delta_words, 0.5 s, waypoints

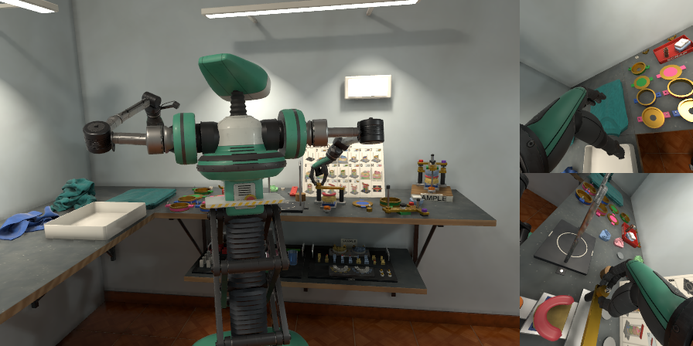R 277 418 1884, 0 100 0, -91 0 42, 17, tips 14 31 123, 24 63 125, 6 64 124, -10 41 57, -21 41 51. L -464 188 1811, -1 100 -1, 16 -1 -99, 96, tips 15 12 123, 21 -106 124, 4 -106 125, -13 -107 122, -28 -104 102. Base. Camera 523, -1 19 98, 100 3 0

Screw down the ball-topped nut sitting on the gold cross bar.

R left 1 near 2 cw 48 close 15t505517495i498489496m500492497r500502499l500500500 L right 0 tipaway 0 B500500500
